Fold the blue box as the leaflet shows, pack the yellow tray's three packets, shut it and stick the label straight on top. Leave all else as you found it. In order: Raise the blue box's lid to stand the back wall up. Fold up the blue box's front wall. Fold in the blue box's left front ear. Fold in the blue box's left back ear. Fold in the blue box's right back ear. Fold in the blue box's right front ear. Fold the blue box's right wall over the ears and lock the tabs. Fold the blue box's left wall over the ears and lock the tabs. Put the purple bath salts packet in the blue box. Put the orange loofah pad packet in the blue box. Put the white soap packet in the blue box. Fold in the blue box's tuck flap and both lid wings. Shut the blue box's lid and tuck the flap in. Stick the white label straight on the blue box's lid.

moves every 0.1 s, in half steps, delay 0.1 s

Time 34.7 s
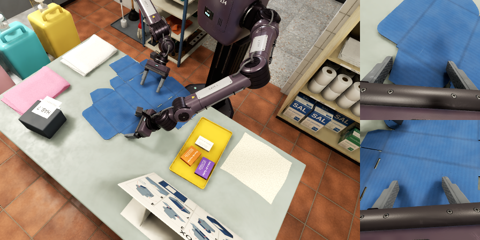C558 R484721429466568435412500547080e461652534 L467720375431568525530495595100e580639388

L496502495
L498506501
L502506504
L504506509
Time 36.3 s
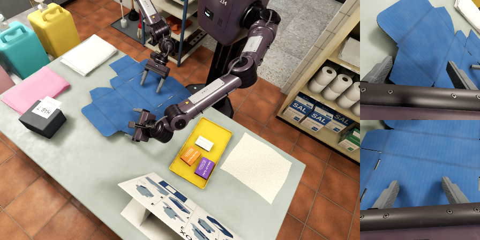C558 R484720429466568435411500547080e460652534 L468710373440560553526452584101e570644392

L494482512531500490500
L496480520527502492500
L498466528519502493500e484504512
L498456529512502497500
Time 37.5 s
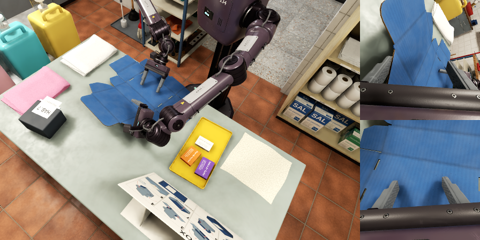C558 R483721429466568435412500547080e460652534 L469697378443544570528430566100e566646394

L541474554518514542500
L542512566513520536500
L548540573502528528500
L549554566491524524500
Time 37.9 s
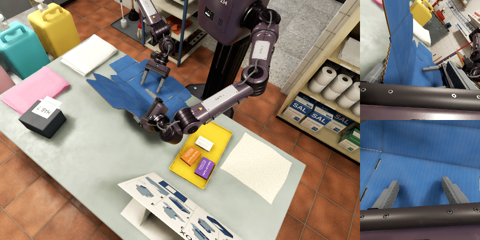C558 R484721429466568435412500547080e460652534 L479691388442520579554438556100e584650387

L546556551483512526500
L545552543482506526500
L544552541481504525500
L539538541476500529500
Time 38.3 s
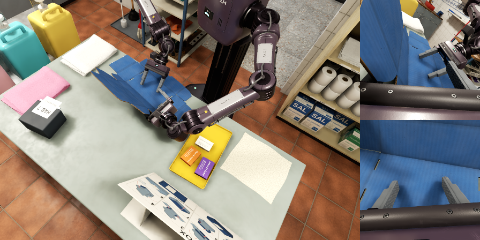C558 R483721429466568435412500547080e460652534 L488702400447518583571457555101e593653386

L535520541471496536500
L533508542473492533500
L533506542480488523500
L532510540481490511500
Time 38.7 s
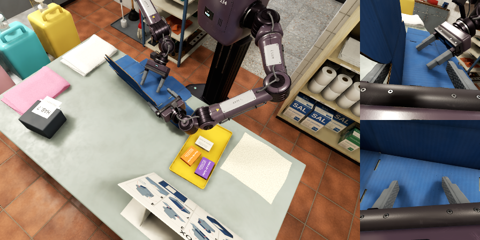C558 R484721429466568435412500547080e460652534 L496707408439520577576487564101e607653385

L531516538481492502500
L528518531484496494500
L522518523489498492500
L517516516492500493500
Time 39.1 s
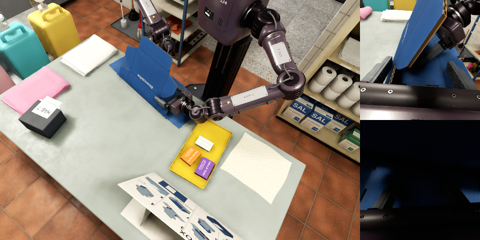C558 R484721429466568435412500547080e460652534 L503709416433527569572500569101e618649385

L516516515494502492500
L504506503500502496500
L488492488510502502500
L475486474512504506500
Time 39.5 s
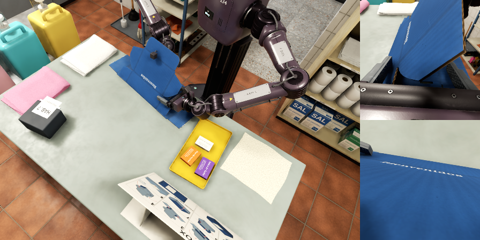C558 R484721429466568435412500547080e460652534 L505711418434532568572502570101e619648386

L465488463509506505500
L462496461505504502500
L462506462503502501500
L468514464
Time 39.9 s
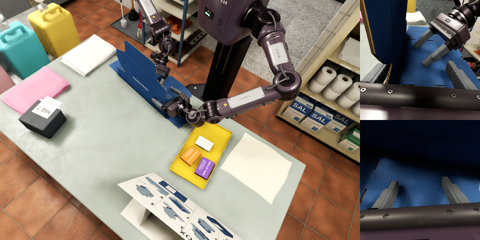C558 R484721429466568435412500547080e461652534 L498708411435524572574500567100e612651385

R502532510507498497478 L477516466
R502514510509496496500 L506514453496500497500
R502488508512490497464 L542510434492500493500
R501478502517476499500e495472503 L567496431489498490500
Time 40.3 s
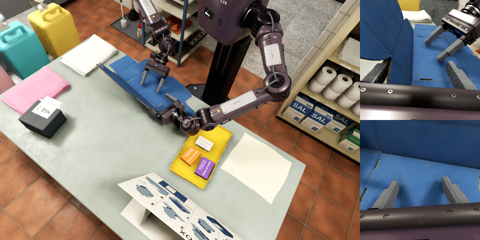C558 R484721430467569436411500546080e460651534 L495712402435525572575500567100e606653385

R501480497520460500460e494462507 L576482446486498489500
R500490500522450499467e495466509 L573478494481498489500
R499498503523448498468e499474498 L560482551477498489500
R496500502524448500500 L550484583474496488500
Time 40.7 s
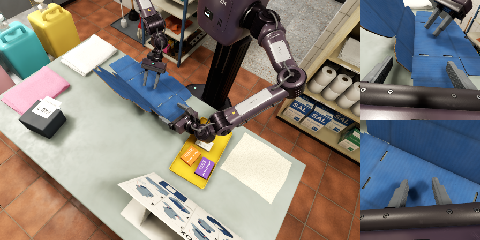C558 R484718429485578440402496519035e459645536 L510709391437537568573501568100e617643385

R497500499522448501486 L548486588473496486500
R498502501522448499500 L545488587473496486500
R496502502523448498495 L537490589474496488500
R497510504520456500500e511476453 L517496592477496489500
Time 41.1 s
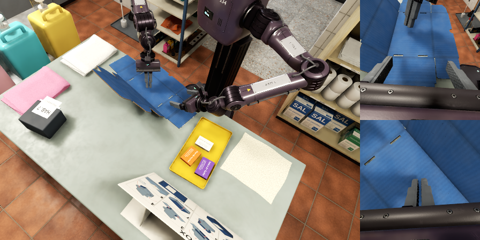C558 R483718429507588453402496479004e460640532 L521706410439556556571508570100e634639390

R499520503513470500500 L492506595480496490500
R497530504507484501500 L468514591482498491500
R498536505503494501500 L449520584485498492500
R500532504 L440522579486498493500
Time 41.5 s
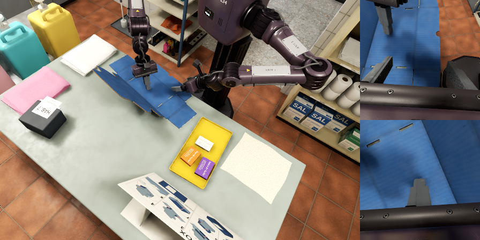C558 R482721428517593466411500455000e462637524 L520707429442569544570514570100e631637389

L438524574486498493500e373484478
L455518550491498495500e403484491
L481506520
hold
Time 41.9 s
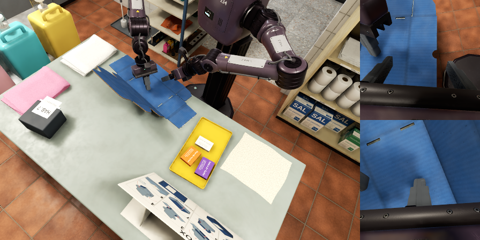C558 R482721428517592465411499454000e462638524 L508712445446576536570517569100e607634384

hold
hold
hold
L496500497
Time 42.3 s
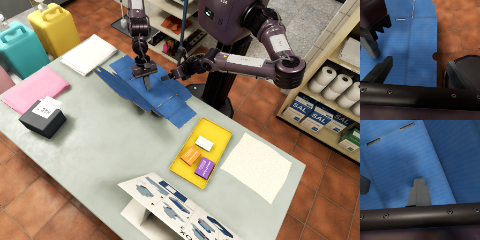C558 R482721428517592465411499454000e462638524 L508712445445575536570517570100e606633384

L497502495
L497502495
hold
L497500499
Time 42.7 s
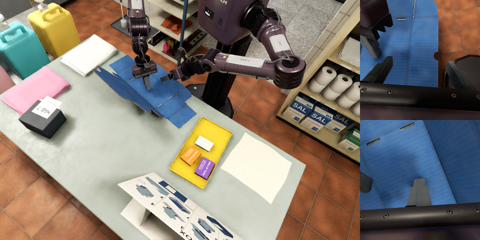C558 R482721428517592466411499454000e462638524 L507712444445575536570517570100e606634384

hold
hold
L496536495
L491566491500498500500
L487552486
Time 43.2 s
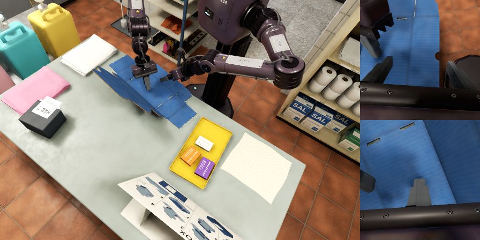C558 R482721428517592465411499454000e462638524 L507715444445575536570517570100e605635384

L484520485
L489500490
L492488493
L492480493496498502500
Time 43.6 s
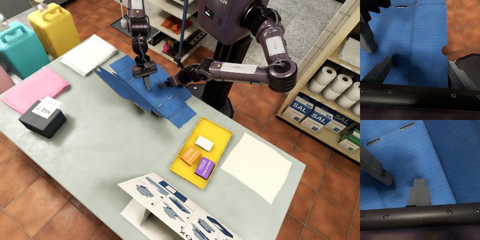C558 R482721428517592465411499454000e462638524 L505722442445575536570517570101e602638384

L491474491495498504500
L490468489
L487464486495498504484
L487462486494500507500
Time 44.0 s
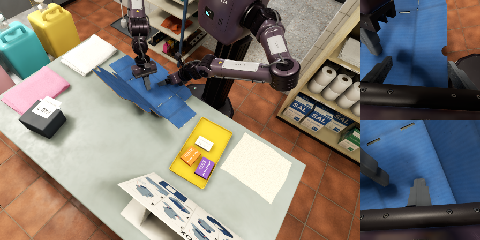C558 R482721428517592465411499454000e462638524 L504717442444575535569519570101e604636384

L485458487494498507464
L483462484499498503500e504478503
L475466474504498498460
L468480469511498490469
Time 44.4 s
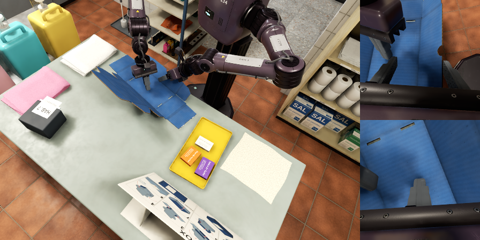C558 R482721428517592465411499454000e462638524 L503709440443575534569522569076e605632384

L468490469515498484474
L468502469515498484500
L468510469512498488494
L471516472508500494500
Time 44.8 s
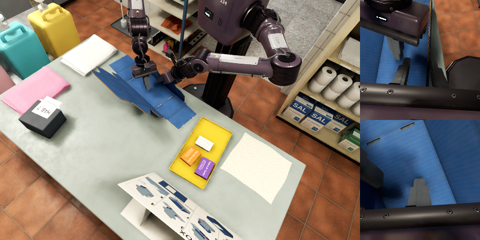C558 R482721428517592465411499454000e462638524 L497707434450577541570508571036e600630385

L475518476
L483516482
L490510489
L507496501
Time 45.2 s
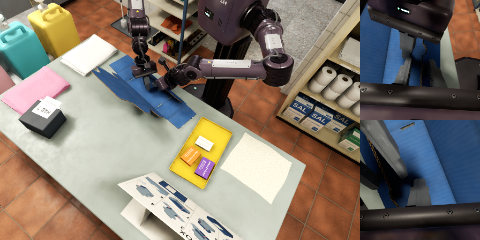C558 R482721428517592465411499454000e462638524 L492711429453576544571503571030e595632385

L527482511498498501505
L552484511
L569496505500500500510
L584514491
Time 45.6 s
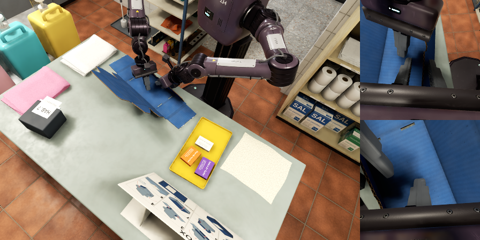C558 R482721428517592465411499454000e462638524 L498708431452576543570504571030e601631384

L591526477499500498500e587510506
L579526465497500495500
L561524456496500491500
L553524453496500486500
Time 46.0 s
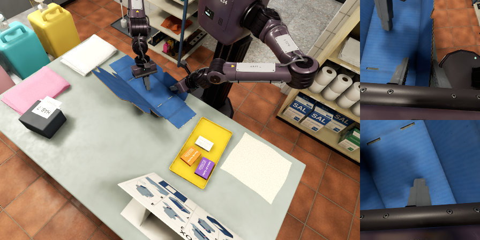C558 R482721428517592465411499454000e462638524 L516712426453577542570504571040e619634386

L548520455497500488500
L527512474497500493500
L507504492
hold
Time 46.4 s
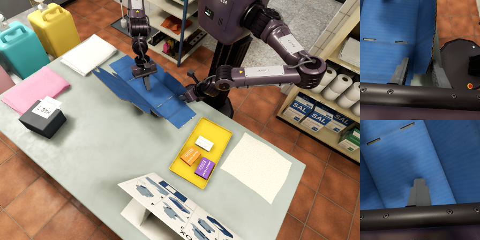C558 R482721428517592465411499454000e462638524 L526716418459582540570500571040e626635387

hold
hold
L482496480
L464492462500502500500
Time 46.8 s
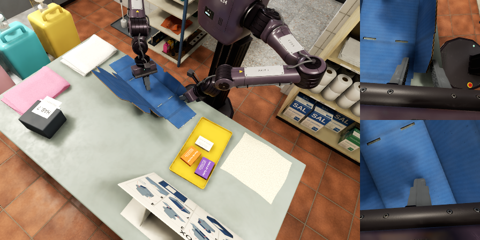C558 R482721428517592465411499454000e462638524 L526716418459582540570500571040e626635387

L454494460
L448498465e449484491
L442500476
L441500488
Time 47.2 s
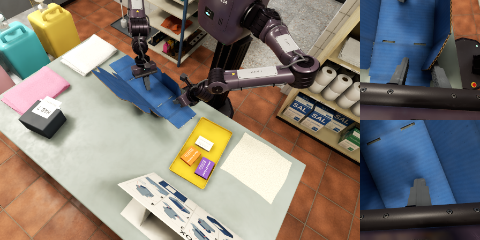C558 R482721428517592465411499454000e462638524 L517715410459582541571500571040e616632385

L447494510
L455490530
L461492545
L472500553
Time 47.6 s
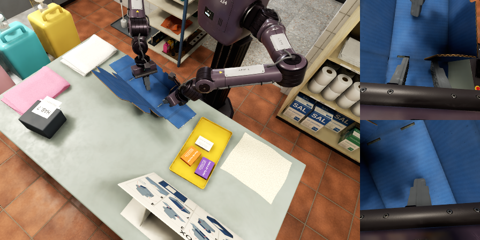C558 R482721428517592466411499454000e462638524 L505714411459582540571500571040e605631384

L480508556
L488516554
L499522549
L505520538
